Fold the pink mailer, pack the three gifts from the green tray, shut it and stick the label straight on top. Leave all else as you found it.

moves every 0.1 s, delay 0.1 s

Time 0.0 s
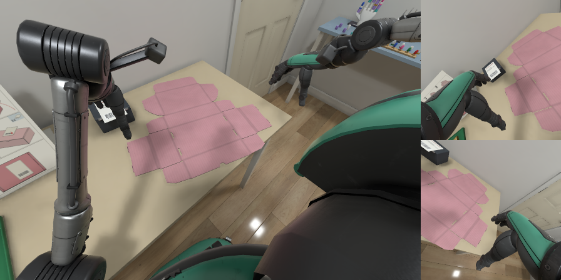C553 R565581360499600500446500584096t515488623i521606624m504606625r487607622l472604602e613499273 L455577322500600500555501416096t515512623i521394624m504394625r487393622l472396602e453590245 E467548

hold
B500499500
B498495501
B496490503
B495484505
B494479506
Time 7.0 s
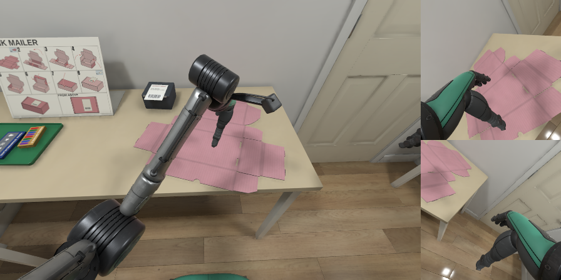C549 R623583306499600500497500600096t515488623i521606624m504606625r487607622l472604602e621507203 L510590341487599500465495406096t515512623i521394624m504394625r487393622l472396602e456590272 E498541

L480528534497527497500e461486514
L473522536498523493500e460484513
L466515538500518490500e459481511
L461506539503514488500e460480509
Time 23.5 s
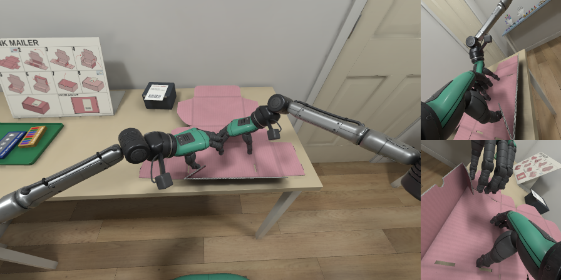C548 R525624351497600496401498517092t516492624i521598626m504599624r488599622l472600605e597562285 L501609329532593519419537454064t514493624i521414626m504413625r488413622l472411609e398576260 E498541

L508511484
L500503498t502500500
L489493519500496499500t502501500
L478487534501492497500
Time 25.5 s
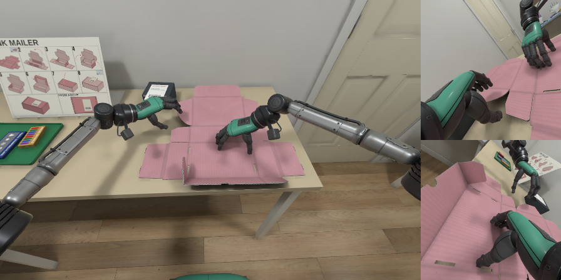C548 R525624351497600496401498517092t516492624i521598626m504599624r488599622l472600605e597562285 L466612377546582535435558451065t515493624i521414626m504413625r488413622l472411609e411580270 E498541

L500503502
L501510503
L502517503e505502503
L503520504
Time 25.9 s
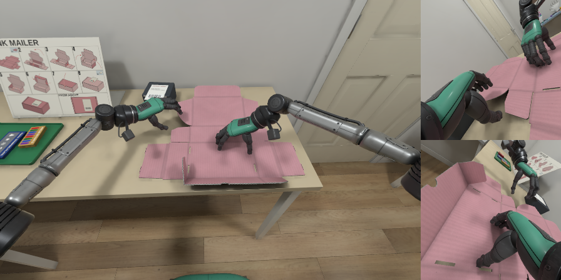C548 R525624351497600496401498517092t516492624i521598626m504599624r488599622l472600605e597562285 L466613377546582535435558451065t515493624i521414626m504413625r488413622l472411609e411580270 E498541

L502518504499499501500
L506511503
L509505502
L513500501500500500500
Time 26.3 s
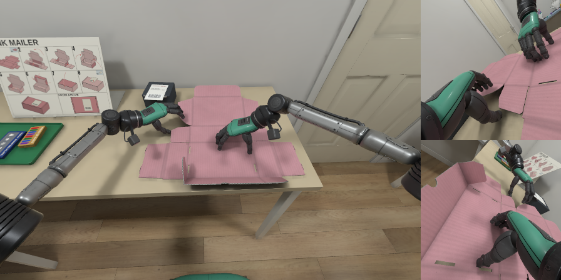C548 R525624351497600496401498517092t516492624i521598626m504599624r488599622l472600605e597562285 L467620378545582535435557450064t515493624i521414626m504413625r488413622l472411609e414581271 E498541

L515496499t500501500
L516487494
L517478490
L521473488t502498501
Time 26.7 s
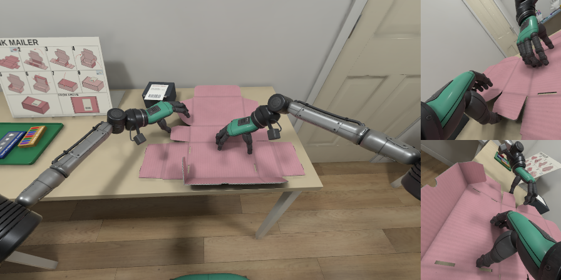C548 R525624351497600496401498517092t516492624i521598626m504599624r488599622l472600605e597562285 L473616376545582535435557450067t513495624i521414626m504413625r488413622l472411609e414581271 E498541

L527474488
L534480494t503498501
L531488497e502493508
L503494495501502499500t503497500e495497498
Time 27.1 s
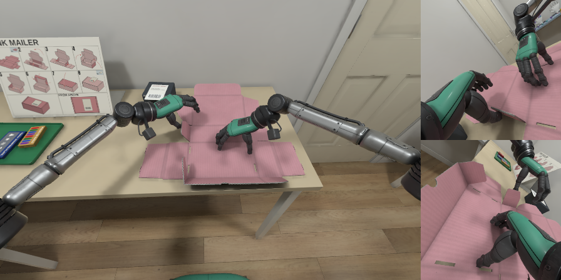C548 R525624351497600496401498517092t516492624i521598626m503599624r488599622l472600605e597562285 L485606373545582535435557450066t514494625i521414626m504413625r488413622l472411609e409578270 E498541

L471498489501502498500
R502512498499499499500 L455499480501503498500
L457499473501503498500t500499500
L461501469501504498500t499501500
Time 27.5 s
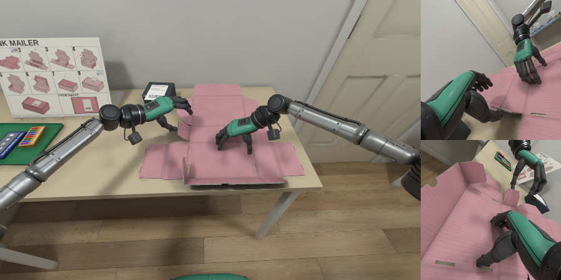C548 R525624351498600497401498517092t516492624i521598626m503599624r488599622l472600605e597562285 L475605366548581535434559453063t517492625i521414626m504413625r488413622l472411609e404578265 E498541

L464505466501504498500
L466510464501504498500
R502509499t499503501 L467513463501504497500t499501500e481498463
R502498499t499502501i500501500m501501502r500501500 L468515463501505497500
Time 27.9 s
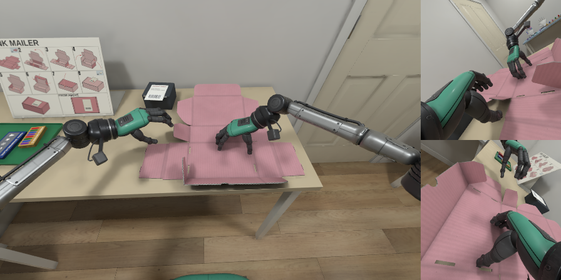C548 R525624351498600497401498517092t516492624i521598626m503599624r488599622l472600605e597562285 L460607351552579534434562458064t516492625i521414626m504413625r488413622l472411609e394578250 E498541

R501485500t499501500i500502500m501501501r500502500l500501500 L468515463501505497500
R500473501499499500500t499499500i500502500m501501501r500502500l500501499 L468514462501505497500
R500469500m500501500 L470512464501504497500
R500480499i500501500 L481507477
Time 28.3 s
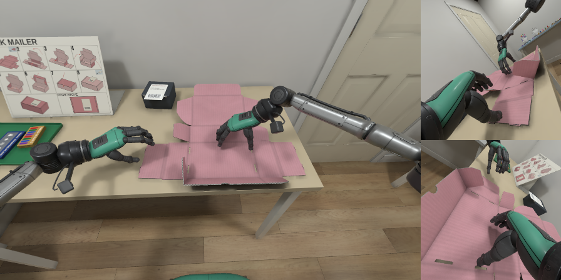C549 R525617350498600495401499516093t515493624i521601626m504601625r488601622l472599605e598560285 L447612335557576532434565463065t515493625i521414626m504413625r488413622l472411609e388577234 E498541

L493503491
L499501500500501500500
hold
L500501500
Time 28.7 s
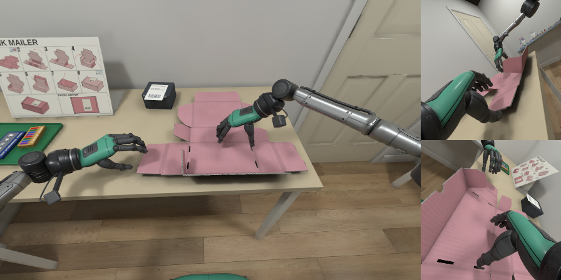C549 R525613350498600495401499516094t515492624i521602625m504601625r488601622l473598606e599558285 L444613331558575532434566465065t515493625i521414626m504413625r488413622l472411609e387576230 E498541

hold
R500500499
L500501499
L501501499
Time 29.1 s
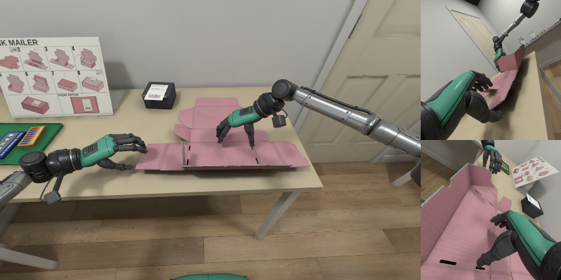C549 R525613350498600495401499516094t515492624i521602625m504601625r488601622l473598606e599558285 L444613331558575531434566465065t515493625i521414626m504413625r488413622l472411609e388576230 E498541

hold
hold
L500502499
L504510497
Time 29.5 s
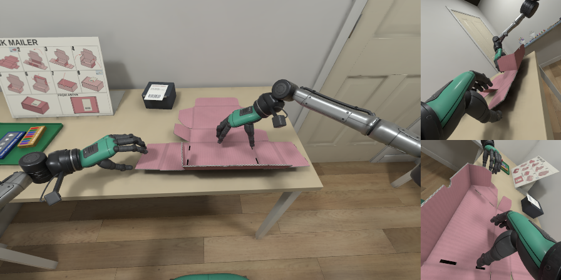C549 R525614350498600495401499516094t515492624i521602625m504601625r488601622l473598606e599558285 L445614331558575532434566465065t515493625i521414626m504413625r488413622l472411609e388576230 E498541

R500503500 L509517495e504506499
R500516500 L515514497
R500529499 L518505501
R501531499 L515499504
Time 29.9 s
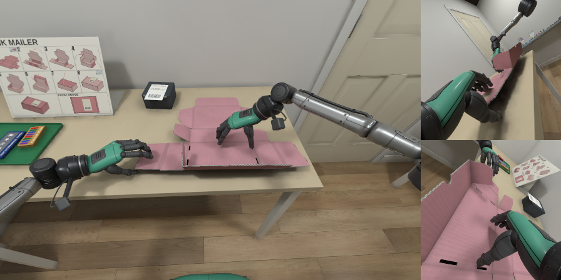C549 R525618350498600495401499516094t515492624i521602625m504601625r488601622l473598606e598559285 L449619330559575531434566465065t515493625i521414626m504413625r488413622l472411609e389578230 E498541

R501525500e495506500 L511495505499500500500
R500514500e497502501 L514484508498500503500
L520472512496500506500
Rm499502501 L524464514496500507500
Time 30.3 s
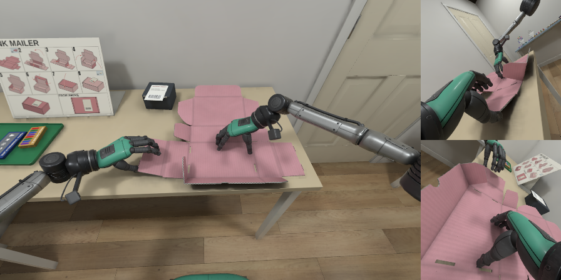C548 R525624351497600496401497516095t515491624i521602626m505600624r488601622l473598606e597562286 L455615333556577530432564464066t515495625i521414626m504413625r488413622l472411609e390579233 E498541

L526462514497500506500
R501510499499499498500t501502501 L530465514497500506500t500497500
Rm499503502 L534471516497500506500
Rt500503501m498503502 L540479518497500506500e509493536
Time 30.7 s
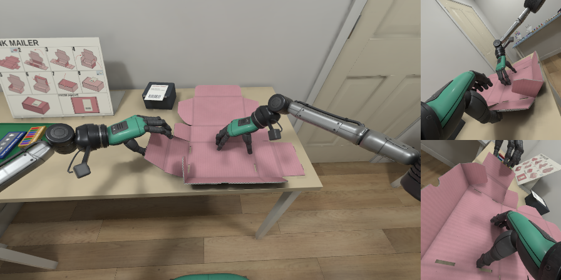C548 R525624351497600497401498515095t515491624i521602626m505600624r488601622l473598606e597562285 L466600338549583526427555461066t515495624i521414626m504413625r488413622l472411609e386571242 E498541

Rm499504502 L544487519497500505500t500497500e515497539
L547495517496500506500e520501538
R501510500m499505501 L545501513496499506500t500496500e522503534
Rt500503500 L529503508498499504500
